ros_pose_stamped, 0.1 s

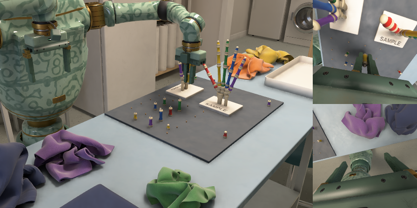R 381 -156 1040, 0 0 -100, 0 -100 0, 110. L 538 340 923, 2 -1 -100, 100 2 2, 14. Base. Camera 1238 -661 1391, -59 68 -43, 75 66 2
right_pose: {position: {x: 0.3810, y: -0.1563, z: 1.0397}, orientation: {x: 1.000, y: 0.000, z: -0.001, w: 0.000}}
right_gripper: {position: 0.1100}
left_pose: {position: {x: 0.5375, y: 0.3396, z: 0.9232}, orientation: {x: 0.702, y: 0.712, z: 0.002, w: 0.009}}
left_gripper: {position: 0.0140}
base: {forward: 0.0000, left: 0.0000, turn_left: 0.000}

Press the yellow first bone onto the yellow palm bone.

right_pose: {position: {x: 0.3808, y: -0.1563, z: 1.0399}, orientation: {x: 1.000, y: 0.000, z: 0.000, w: 0.000}}
left_pose: {position: {x: 0.5243, y: 0.3480, z: 0.9696}, orientation: {x: 0.702, y: 0.712, z: -0.002, w: 0.014}}
left_gripper: {position: 0.0001}
base: {forward: 0.0000, left: -0.0002, turn_left: 0.000}
